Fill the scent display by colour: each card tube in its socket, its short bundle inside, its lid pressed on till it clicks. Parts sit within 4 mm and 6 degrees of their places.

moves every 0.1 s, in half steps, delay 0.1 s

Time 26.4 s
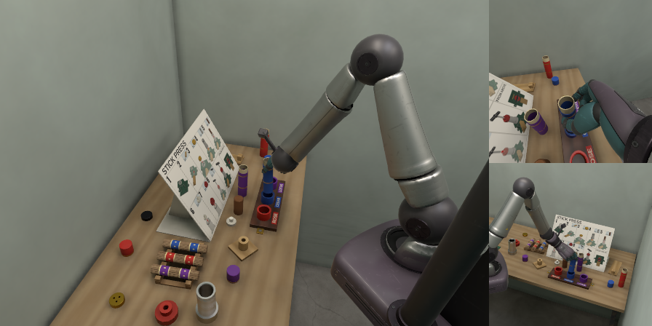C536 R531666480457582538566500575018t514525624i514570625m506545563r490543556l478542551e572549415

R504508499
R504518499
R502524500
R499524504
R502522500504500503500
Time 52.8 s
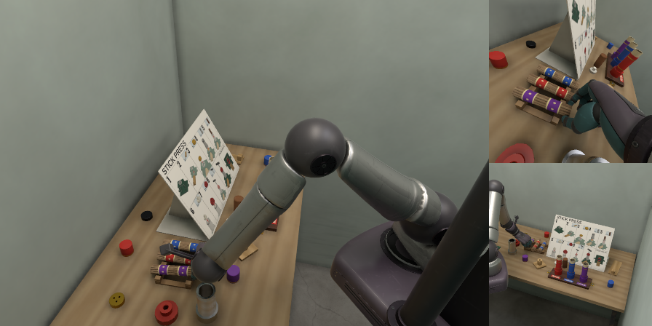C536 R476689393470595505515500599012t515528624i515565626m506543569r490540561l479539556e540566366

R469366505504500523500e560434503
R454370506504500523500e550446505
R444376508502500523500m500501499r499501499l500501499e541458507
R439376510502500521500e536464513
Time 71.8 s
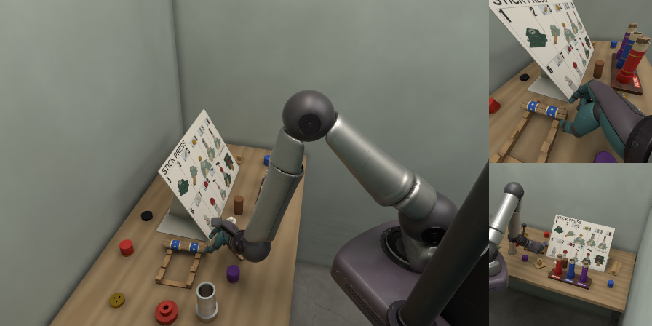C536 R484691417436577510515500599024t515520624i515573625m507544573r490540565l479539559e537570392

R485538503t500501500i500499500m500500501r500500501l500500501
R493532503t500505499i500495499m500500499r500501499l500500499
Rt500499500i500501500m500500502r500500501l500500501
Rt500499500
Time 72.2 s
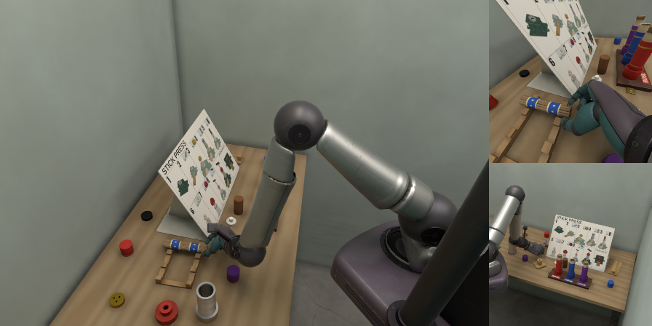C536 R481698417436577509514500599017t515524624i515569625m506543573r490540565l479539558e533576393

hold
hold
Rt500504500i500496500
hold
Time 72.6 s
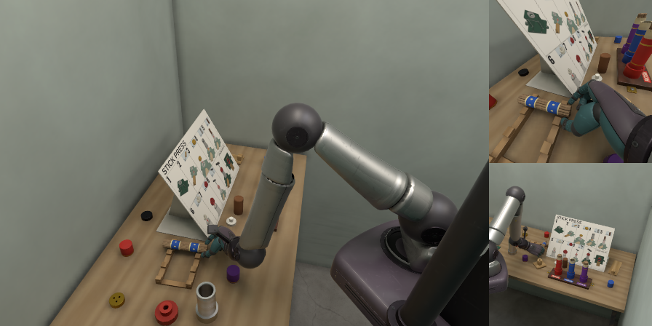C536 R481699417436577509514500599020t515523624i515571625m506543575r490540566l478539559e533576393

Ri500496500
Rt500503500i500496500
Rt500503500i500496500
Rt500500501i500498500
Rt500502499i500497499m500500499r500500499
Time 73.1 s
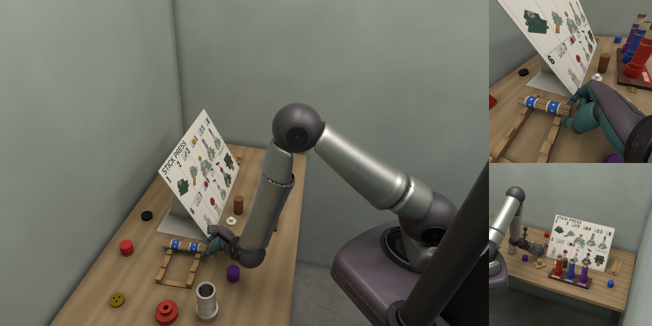C536 R481699417436577509514500599013t515527624i515566626m507543575r490540566l478539559e533576393

Rt500505499i500495499m500500497r500500497l501500497
Rt500507499i500494499
R500484500500500498500t500506499m500500497r500500497
R498464500499500496500i501495499m500500497r500500497l500500498
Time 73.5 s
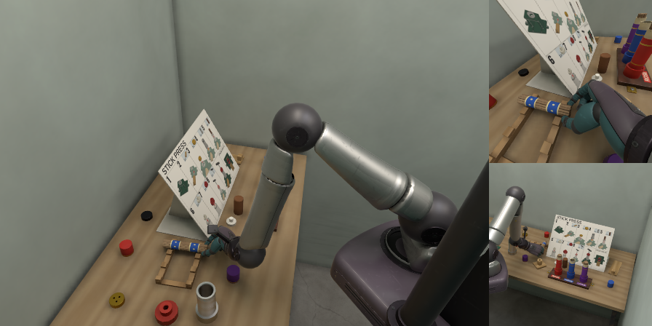C536 R481699417437577509514500599012t515527624i515565625m507543572r490540563l479539557e533576393

R494430501499500494500m500500497l500500498
R488398500498500489500m500500497r500501498l500501498
R482376501498500487500
R471366501498500486500m500501498r500501499l500501499
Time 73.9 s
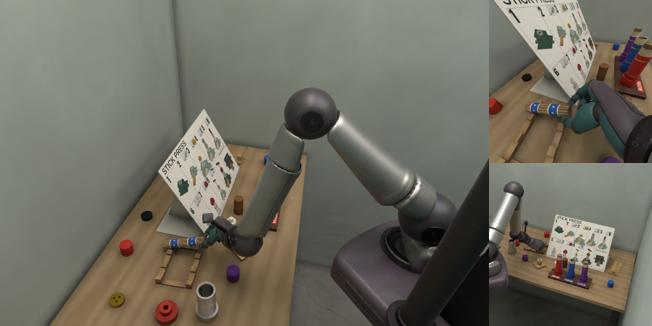C536 R480687418440580509515500599012t515528624i515565626m507544568r490540560l479540554e539568393

R457366505498500486500
R442370508497500485500
R435372509498498487500
R445376511498498489500
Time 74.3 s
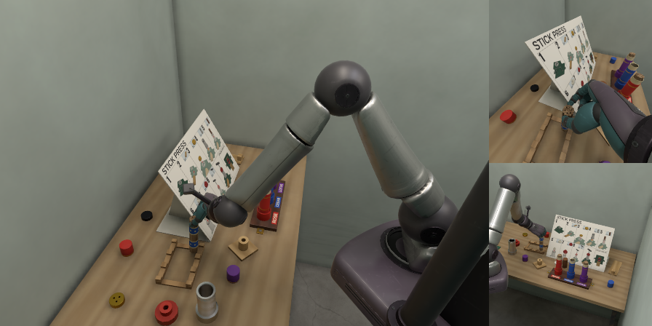C536 R472665419447584508515500599012t515528624i515565626m507544567r490541560l478541554e551555392

R493388515499500496500
R549404523500500502500
R596424533501502506500
R619442537503502507500
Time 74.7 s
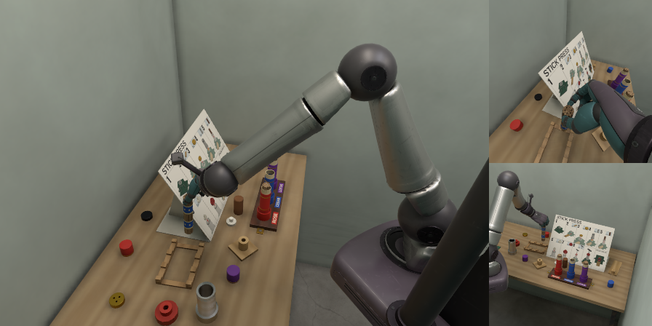C536 R472647422449586507515500599012t515528624i515565626m507544567r490541560l478541554e561547393

R629454541503502507500
R632460544503502507500
R634462548501502506500
R631464552501502506500
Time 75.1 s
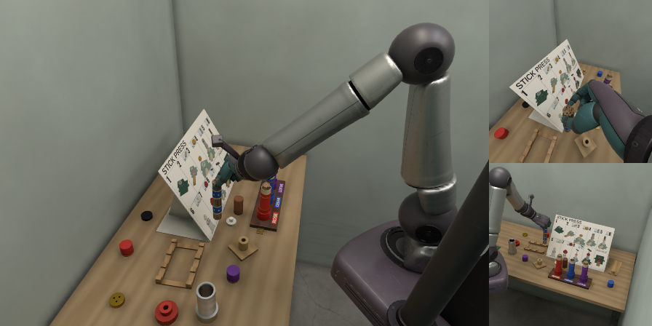C536 R493639429445583509516499599012t515528624i515565626m507544567r490541560l478541554e580538390

R626464559501502508500
R620462568501502508500
R614460579501502506500
R606458588501504506500
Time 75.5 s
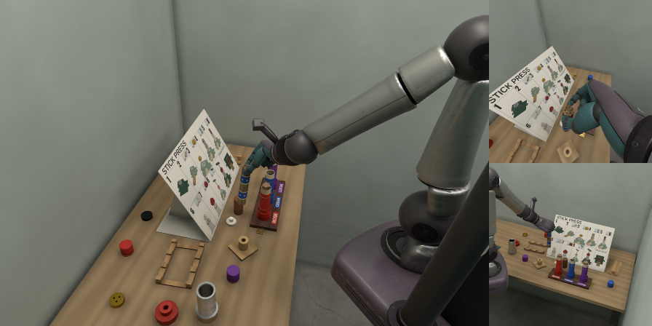C536 R513633439442581510517500599012t515528624i515565626m507545567r490541560l478541554e598533383

R594458598503502507500
R585458606503502507500
R577462615503502507500
R569468616503504509500
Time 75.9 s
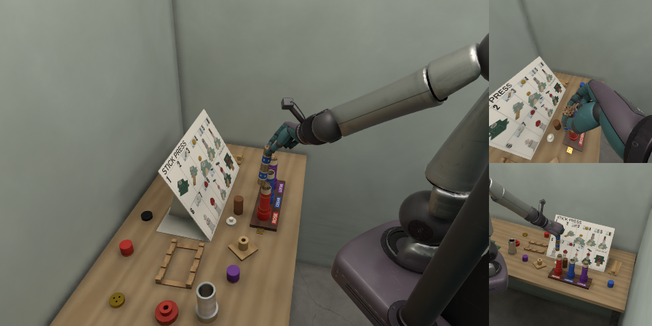C536 R528626456439578511518500598012t515528624i515565626m507545567r490541560l478541554e608532377

R553482591
R534496559
R522506534
R516510525500500502500
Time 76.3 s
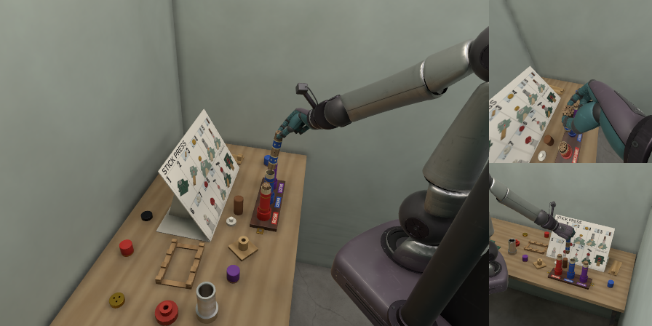C536 R536624470437576513519500598012t515528624i515565626m507545567r490541560l478541554e607532379

R516512525t502506499r500501499
R516512523501500504500e499500530
R516514523e500496535
R516512523501500504500e503490543
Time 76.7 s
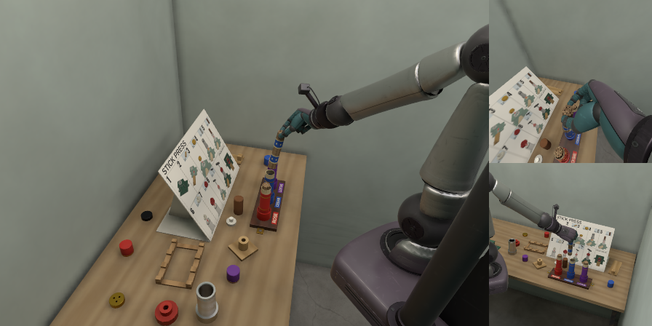C536 R539626475437576513520500598012t516528624i515566626m507545567r490542559l478541554e605533382

R511524518501500506500e502498545
R508534514e502504549
R505528507e500504536
Re500504520
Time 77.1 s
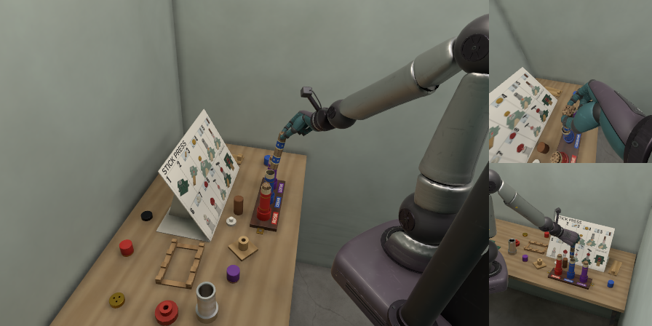C536 R540630477435575513520500598012t516528624i515566626m507545567r490542559l478541554e605533388

R502504500
hold
Rt500505499
hold
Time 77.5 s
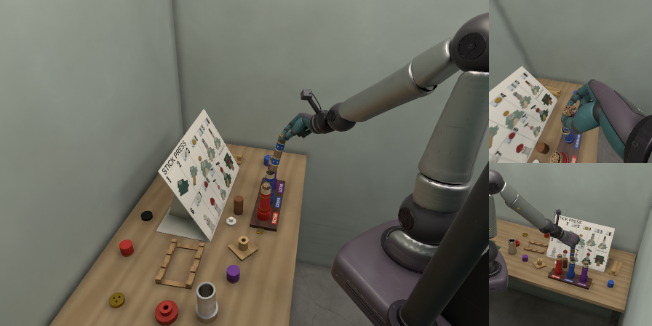C536 R540631477435575513520500598012t516528624i515566626m507545567r490542559l478541554e606533390

hold
R494508501504500501500
R486516502506500501500
R487526502506500499500
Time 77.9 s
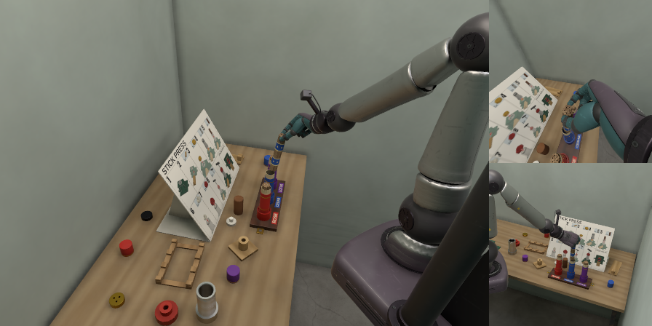C536 R540631478435574514520499598012t516528624i515566626m507545567r490542559l478541554e605533391

R492526501e481506525
R498524500e482506519
R498522500501500496500e481504513
R491520503498500486500e469504505
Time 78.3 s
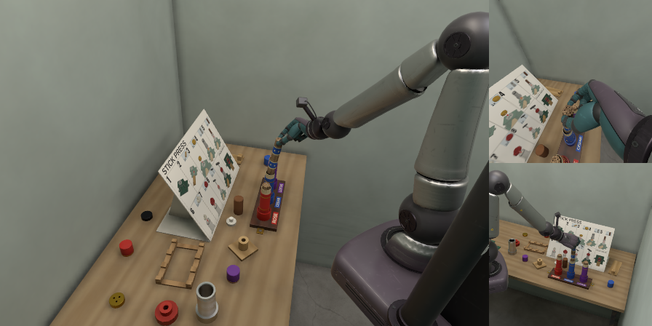C536 R538636478435575515520497598012t516528624i515566626m507545567r490542559l478541554e602534395

R479520504496500477500e450504495
R471532503495500473500e435508501
R471550503494500475500e428516516
R483578503e440524550
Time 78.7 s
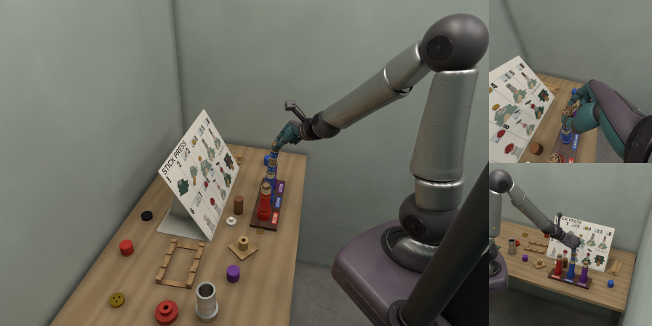C536 R535641479445582514520497598012t516528624i515566626m507545567r490542559l478541554e596535396

R494598501497500491500e455534581
R500606498
R502600498
R500578498
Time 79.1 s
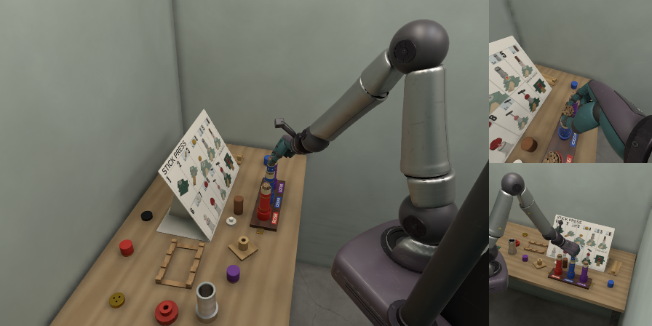C536 R533657479450586512519497598012t516528624i515566626m507544567r490542559l478541554e587540407

R501554496
R503528496
R504512499
hold
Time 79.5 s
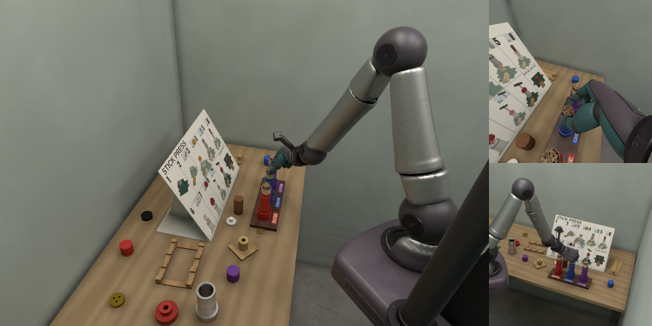C536 R533666479450585512519497598012t516528624i515566626m507544567r490542559l478541554e584545418

Rt499505499
hold
hold
Rt500503499i500497499
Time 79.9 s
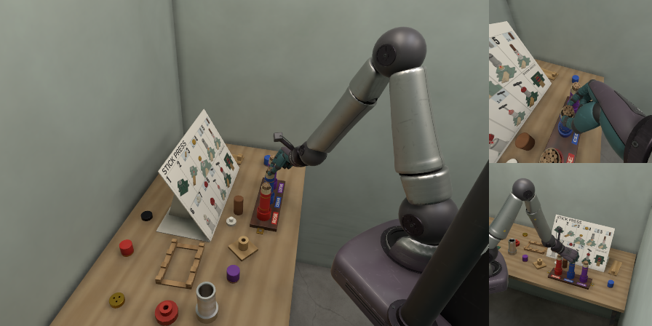C536 R533666479449585512519497598012t515528624i515566626m507545567r490542559l478541554e584546418

R502494498t501500500i500499500
R502480498t501498500i500502500
R502462498t500496500i500504500
R501432496502498502500t500490500i500511500m500500502r500500502l500500501
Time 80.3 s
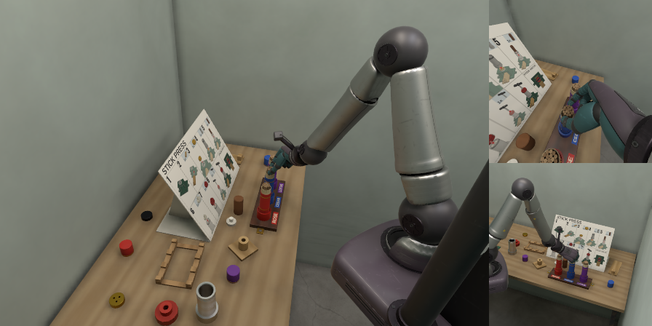C536 R533665479449585512519497598015t515526624i515567626m507544567r490542559l478541554e584545417

R502404490t500482500i500519500l500500502
R500382480501496504500i500515500m500499505
R498374465501496504500m500499505r500500502l500500502
R495386448499494506500m499499504
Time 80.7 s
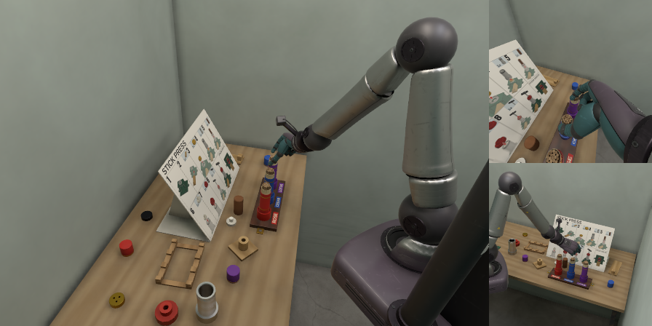C536 R533649477448585512518497598040t515509625i515585626m507544571r490542561l478541556e589538404

R491406435499494506500m499500502r499500502l500500502
R490428421499494506500m500500501r499500502
R487452400501496506500
R483474379501496506500m500500501r500500502l500499501
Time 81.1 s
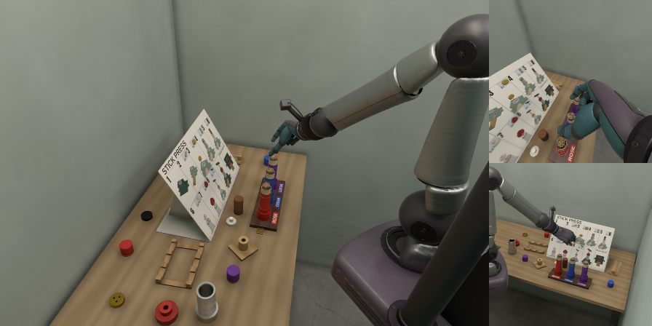C536 R531634466445583511515497599042t515507624i515586626m506543574r490542563l478541558e597533385

R474496370499496506500
R462508369499494506500r500499501
R442516378499494506500r500499501l501500501
R422518391499494506500
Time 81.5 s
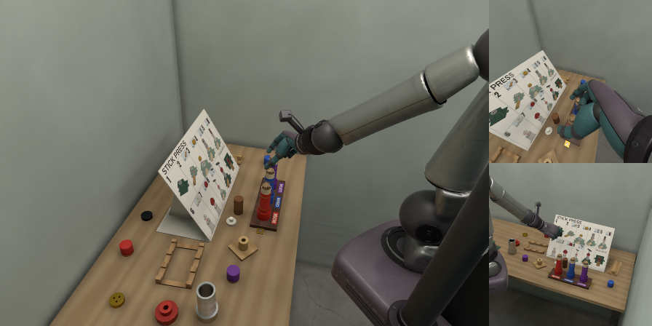C536 R526632445442581510513497599042t515507624i515586626m506543574r490541565l478540559e607532378

R403516408499494506500l501500501
R389516426499494506500
R379514440
R372512453499494506500
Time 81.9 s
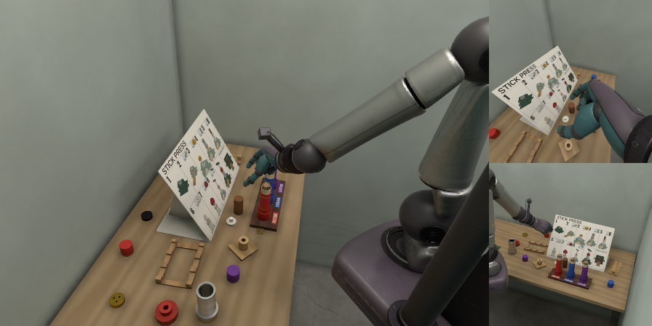C536 R509635430439579508510498599042t515507624i515586626m506543574r490541566l479540560e599532380

R366512464
R365512472501494506500
R364514478501496506500
R365518480499496506500
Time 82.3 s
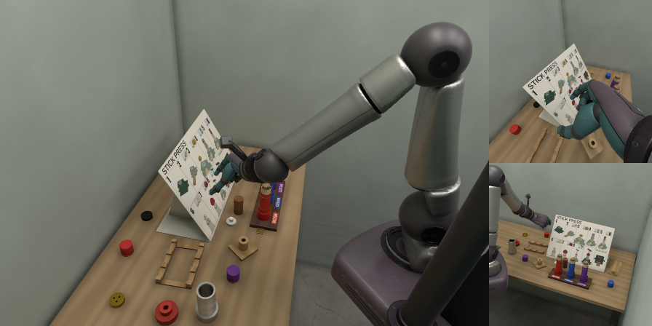C536 R486638424437578506507498600042t515507624i515586626m506543574r490541566l479540560e582536384

R367526481499496506500e395550508
R371536481499494506500e394558504
R377550484
R383564485501496506500
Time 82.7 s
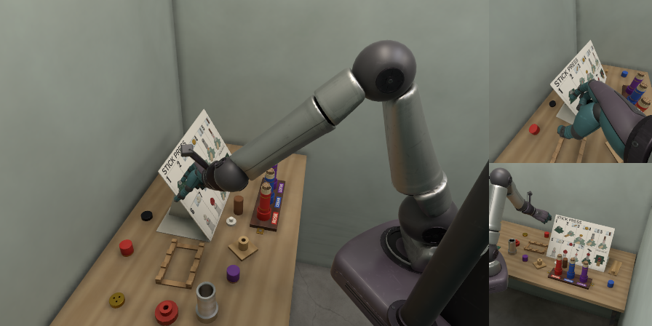C536 R463642421435576504505499600042t515507624i515586626m506543574r490541566l479540560e564544386

R390578489499496506500
R400590491499496506500
R410602494499496506500
R419610496499496506500
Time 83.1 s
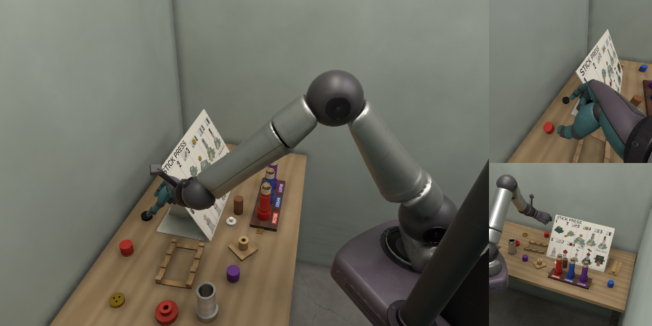C536 R442658419433574502503500600042t515507624i515586626m506543574r490541566l479540560e543561387

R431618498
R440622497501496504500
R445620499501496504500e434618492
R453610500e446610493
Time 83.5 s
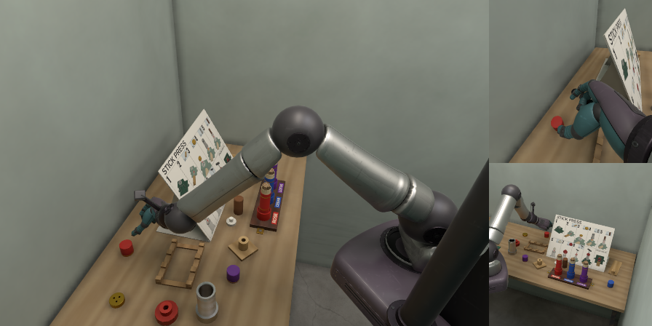C536 R431678419431573501501500600042t515507624i515586626m506543574r490541566l479540560e530580387

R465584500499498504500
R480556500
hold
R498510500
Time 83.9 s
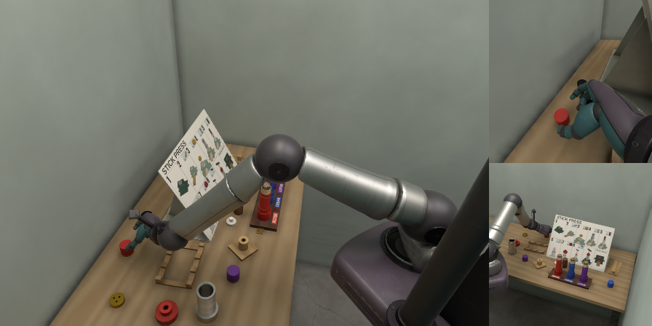C536 R426690419430572500500500600042t515507624i515586626m506543574r490541566l479540560e526590386

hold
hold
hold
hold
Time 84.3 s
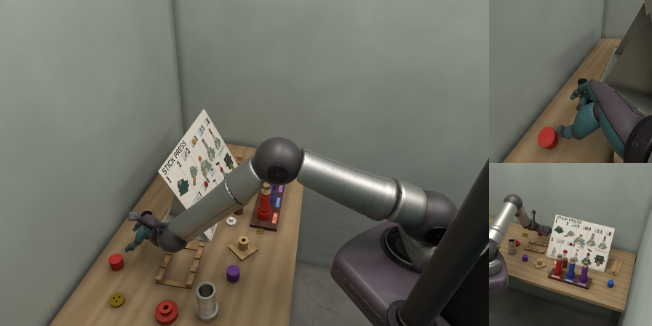C536 R425690419430572500500500600042t515507624i515586626m506543574r490541566l479540560e525592387

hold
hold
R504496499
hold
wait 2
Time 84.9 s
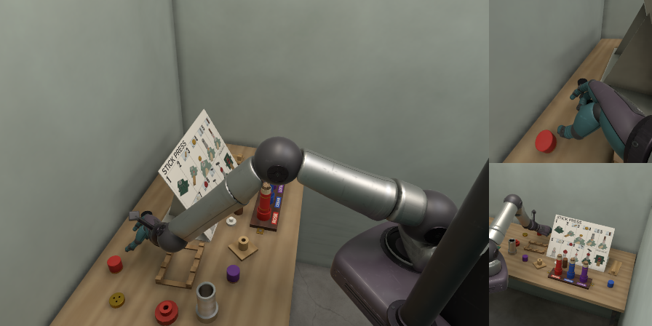C536 R426690419430572500500500600042t515507624i515586626m506543574r490541566l479540560e525592386

R498498487500498500500
R495498471500494500500
R489498445500490500500
R485498426500488500500
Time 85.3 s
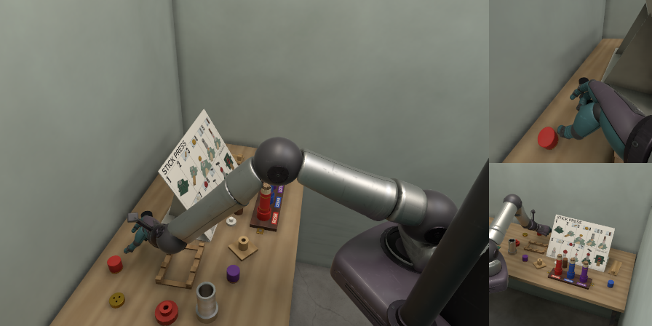C536 R425690416430572499498500600042t515507624i515586626m506543574r490541566l479540560e525592386

R485498426500490500500
R488498443500492500500
R494496466
hold
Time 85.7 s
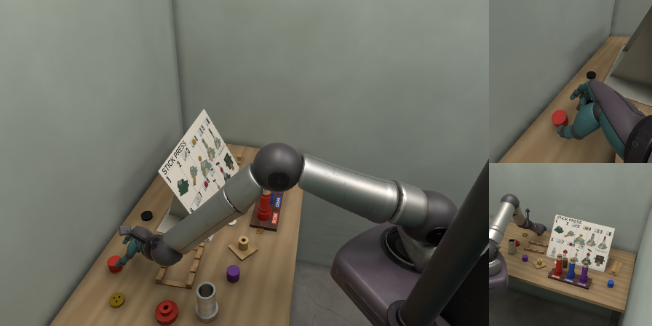C536 R422690404431572494492500600042t515507624i515586626m506543574r490541566l479540560e524593382

R501498494
hold
hold
hold
R498506500t500504500i500496500
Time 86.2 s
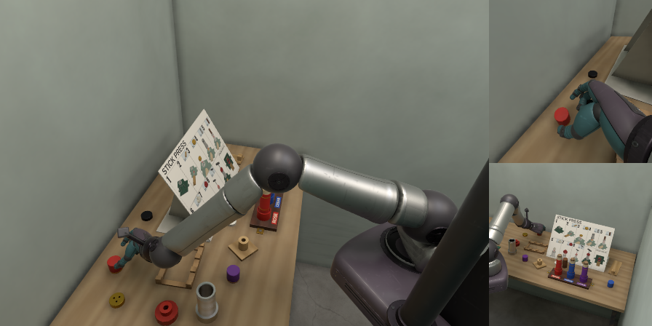C536 R422690404431572494492500600042t515507624i515586626m506543574r490541566l479540560e524593381

R490516498
R480534498t500504500
R472546499t500504500i500496500
R476546500i500496500
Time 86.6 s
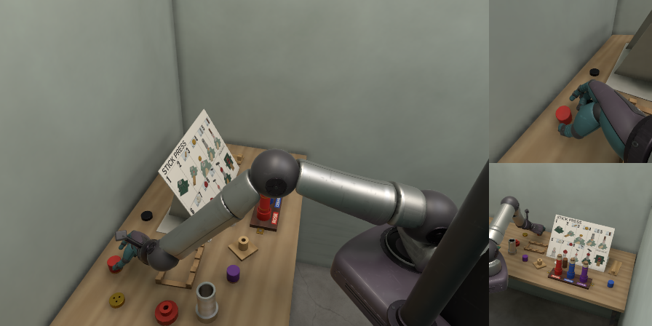C536 R419694403431572494492500600036t515511624i515582626m506543574r490541566l479540560e523596382

R486538500t500503500i500495500
R496522499t500504500i500495500
Rt500504500i500494500
Rt500504500i500494500
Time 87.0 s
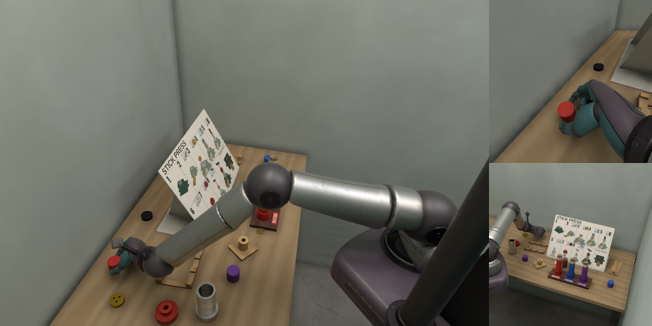C536 R416700404431572494492500600029t515516624i515576626m506543574r490541566l479540560e521605382

Rt500504500i500494500
Rt500504500i500494500
Rt500504500i500494500
Rt500502500i500497499
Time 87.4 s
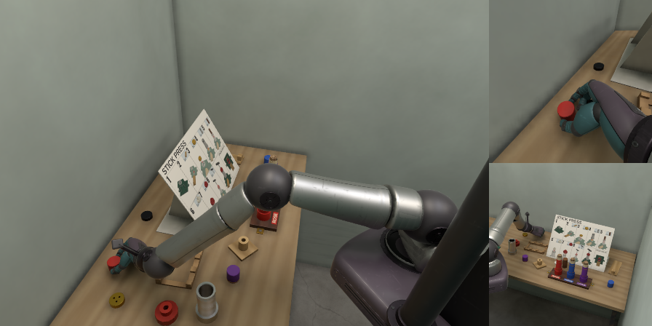C536 R416701404431572494492500600022t515519625i515570626m506543574r490541566l479540560e521605382

Rt500507499i501493498m500500499r500500499l500500499
Rt500512498i501488497m500500497r500500497l500500497
Rt501514497i502487497
R506490501t501514497i501486497m500500497r500500497l501501497
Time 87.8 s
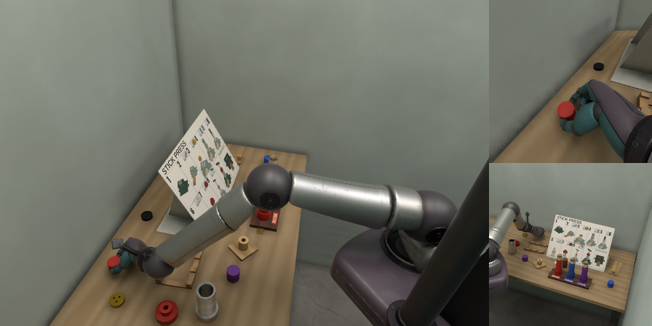C536 R416701404431572494492500600020t515520624i515568625m506543572r490541563l478540557e521605382

R512478502t501514497m500500497r500500497
R531460508500500498500m500500497l501501498
R562446515501500496500m500500497r500500497l500500498e521414494
R591438524501500494500e531392495
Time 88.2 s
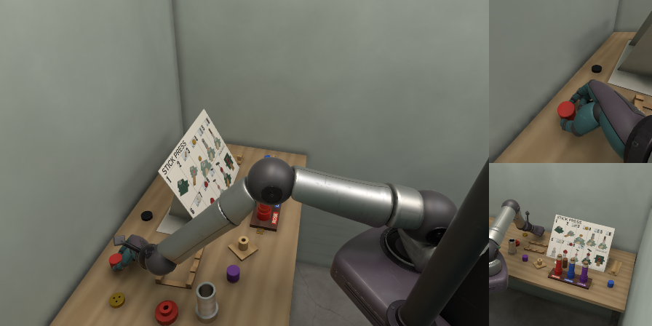C536 R419697404431572494492500600020t515521624i514568626m506543569r490541561l479541555e522602382

R614440530501500494500m500500497r500501497l500500498
R626448534501500494500
R634454536501500492500m500500497r500501498l500501498
R636458536501500492500
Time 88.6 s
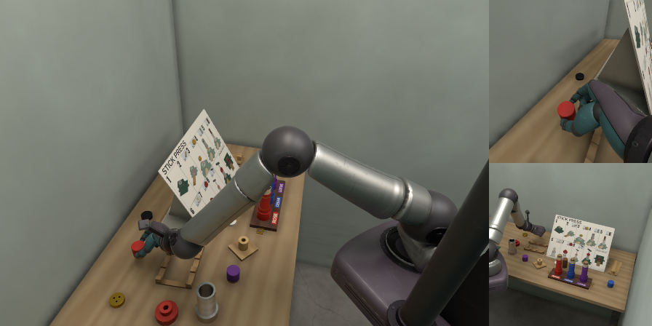C536 R440687410434575495492499600020t515521624i514568626m506543565r490541557l478541552e530579382

R636460534501502492500
R636462536501502492500m500501499r500501499
R635460538
R633460542501500494500
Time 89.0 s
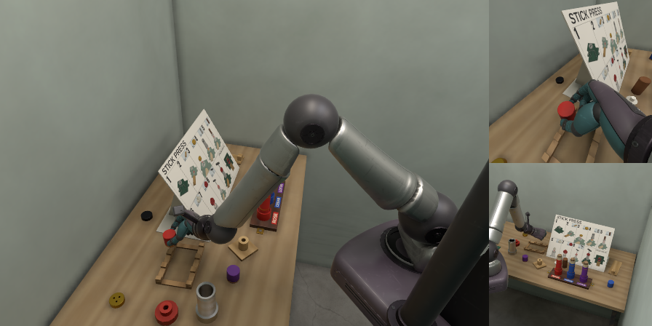C536 R459681415437577496492499600020t515521624i514568626m506544563r490542556l478542551e537568384

R630460545499500492500
R627458549499500492500
R626456555501500492500
R623454560501500494500
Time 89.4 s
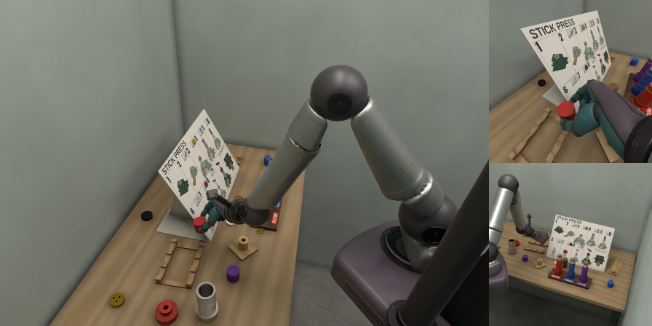C536 R481674423440580496492499600020t515521624i514568626m506544563r490542556l478542551e549556389

R618452566501500494500
R613452571499500494500
R610450576499500492500
R605448582
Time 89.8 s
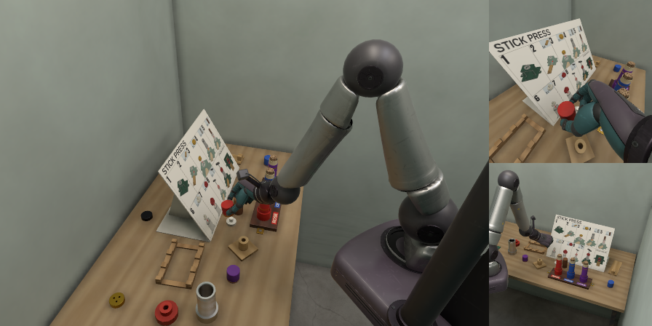C536 R500667434443582496492499600020t515521624i514568626m506544563r490542556l478542551e563546394

R603448585501500492500
R600452589
R598460588501500492500
R584474576
